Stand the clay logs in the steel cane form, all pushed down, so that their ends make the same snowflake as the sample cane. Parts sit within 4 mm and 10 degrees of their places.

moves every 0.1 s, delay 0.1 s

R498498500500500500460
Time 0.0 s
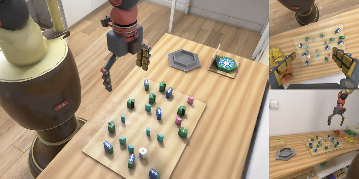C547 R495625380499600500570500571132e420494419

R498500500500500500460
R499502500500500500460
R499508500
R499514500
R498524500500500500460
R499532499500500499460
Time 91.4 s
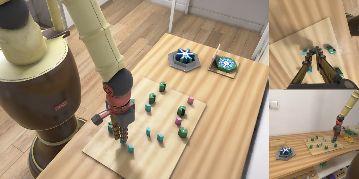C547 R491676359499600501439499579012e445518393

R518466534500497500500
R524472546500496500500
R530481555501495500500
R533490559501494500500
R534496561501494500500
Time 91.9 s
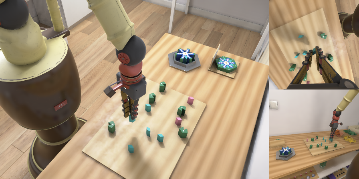C547 R500662377499600499435500576012e443510407

R533499561501494499500
R533499561502494499500
R533499562502494499500
R533499562502494500500
R534499562501494500500
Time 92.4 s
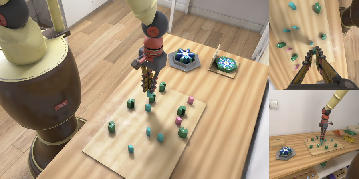C547 R518661407499600499427500568012e452512421

R534498561501494499500
R533499561501494499500
R533499561501494499500
R534499561501494499500
R534499561501494500500
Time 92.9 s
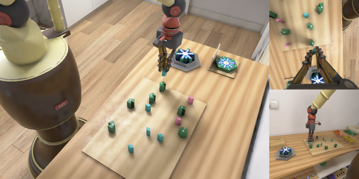C547 R536661438499600499420500561011e462517436

R533499561501494500500
R533500560501494499500
R531501556501495499500
R525504546501496499500
R518506535501497499500
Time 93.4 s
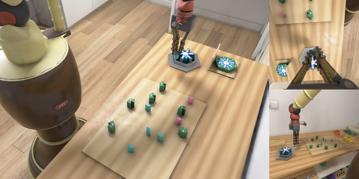C547 R553662467498600499415499552011e472527451

R510507521501498499500
R505504509501499499500
R501501502
hold
hold
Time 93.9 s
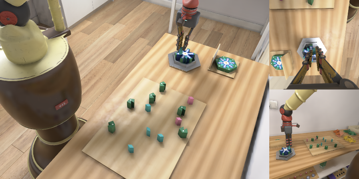C547 R559665478499600499413499550011e476533456

R498500500
R497501499501501500500
R497503499
R498504499
R499506500
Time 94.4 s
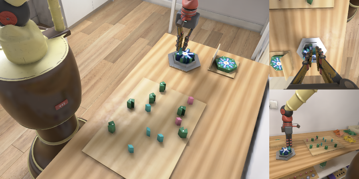C547 R558666478499600500414499550011e476534456

R499507500
R499508501
R500508501
R500508501
R499508500
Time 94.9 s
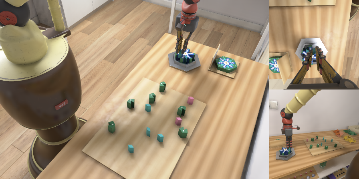C547 R559671478499600500414499550011e478536456

R499507500
R499505500
R499504500
R498503500
hold
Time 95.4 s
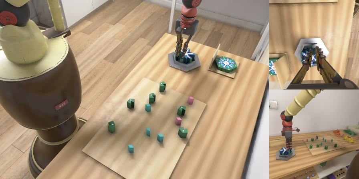C547 R559675478499600500414499550011e480539456

hold
R499498500
hold
hold
R498498500500500500510
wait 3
R499498500
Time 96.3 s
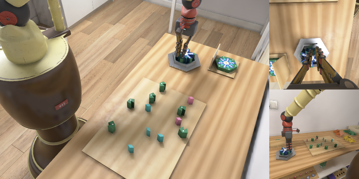C547 R559676478499600500414499550011e480539457

hold
hold
hold
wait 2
R498493498
R496487496500501499500
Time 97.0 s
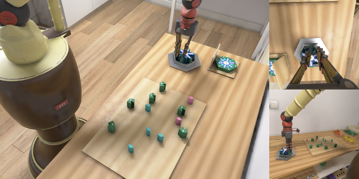C547 R559676478499600500414499550022e480540457

R491481487500504499500
R486479477500507500500
R479483463500511500500
R474489453500514500500
R469496446500516501500
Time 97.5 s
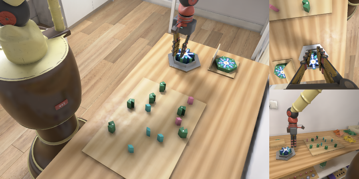C547 R553668467500600501420499560022e475531451

R468498443500517501500
R467499442499517501500
R467498442499517500500
R467498443499517500500
R467498442499518500500
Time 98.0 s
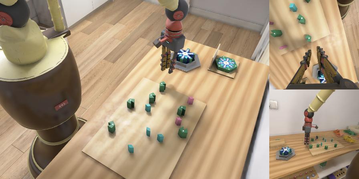C547 R537668438500600501441499581022e466522437

R467499442499518501500
R468499442499517501500
R469502444499516501500
R470505448499516500500
R475510458499513500500
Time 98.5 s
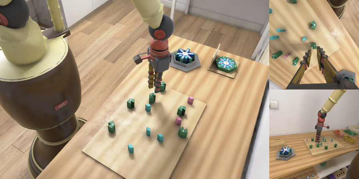C547 R521669410500600501467499595022e457517423

R482511469499510500500
R490510482499505501500
R495507491499502501500
hold
hold
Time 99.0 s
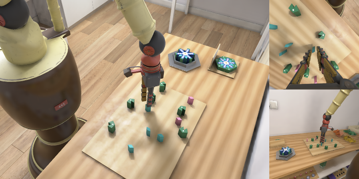C547 R515674398499600501479499598022e456518415

R499498500
hold
hold
R498500499500501499500
R498502499
